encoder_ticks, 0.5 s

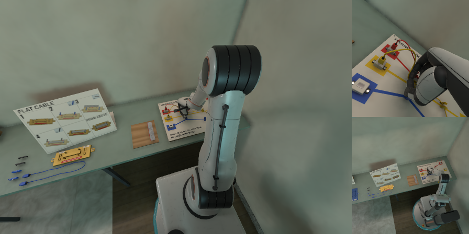R joints 16 21 128 -59 -13 51, 588 -88 834, 0 0 -100, 100 1 0, 0, tips 25 57 155, 27 74 157, 9 63 92, -15 60 82, -31 59 75. Torso joints 518. Base. Camera 13 134 1580, 59 -18 -78, -29 -96 0
2226,2287,3504,1379,1904,2633,0,25,57,155,27,74,157,9,63,92,-15,60,82,-31,59,75,518,0,0,2048

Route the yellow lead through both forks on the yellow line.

2220,2306,3504,1480,1899,2543,0,25,60,154,27,70,155,9,63,92,-15,61,82,-30,58,74,518,0,0,2048
